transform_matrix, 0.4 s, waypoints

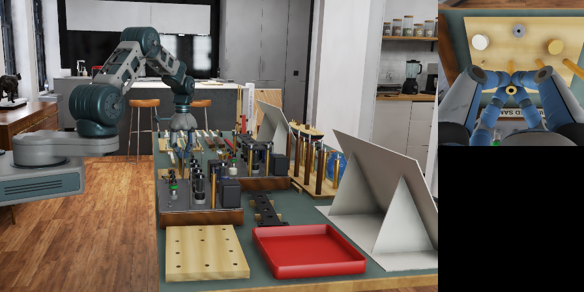R 586 145 116, 0 0 -100, 93 37 0, 9, tips 0 -14 156, 14 0 157, 0 14 156, -14 0 157. Base. Camera -113 -1197 470, 53 82 -21, 84 -54 2
matrix: -0.375 0.927 -0.004 0.586 0.927 0.375 -0.002 0.145 0.000 -0.004 -1.000 0.116; gripper: 0.009; thumb: 0.000 -0.014 0.156; index: 0.014 0.000 0.157; middle: 0.000 0.014 0.156; ring: -0.014 0.000 0.157
base: 0.000 0.000 0.000

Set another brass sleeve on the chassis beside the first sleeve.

matrix: -0.368 0.930 -0.002 0.581 0.930 0.368 -0.001 0.135 0.000 -0.002 -1.000 0.239; gripper: 0.000; thumb: 0.000 0.001 0.148; index: -0.012 0.000 0.141; middle: 0.000 -0.009 0.142; ring: 0.011 0.000 0.141
